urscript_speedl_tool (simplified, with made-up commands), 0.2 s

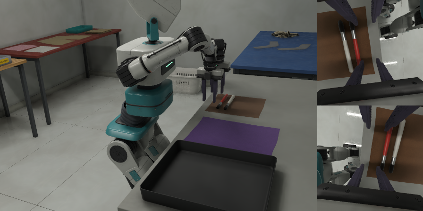R 241 616 1562, -1 100 1, 91 1 -42, 44. L 303 615 1690, 0 100 0, -91 0 42, 44. Base. Camera 661, -2 38 93, 100 4 0

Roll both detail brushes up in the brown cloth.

right: speedl(in_tool([-0.001, 0.018, 0.045, 0.00, 0.00, 0.00]), a=5)
right: rq_move(167)
left: speedl(in_tool([-0.002, -0.013, 0.045, 0.00, 0.00, 0.00]), a=5)
left: rq_move(166)
set_base([0.000, 0.000, 0.00])
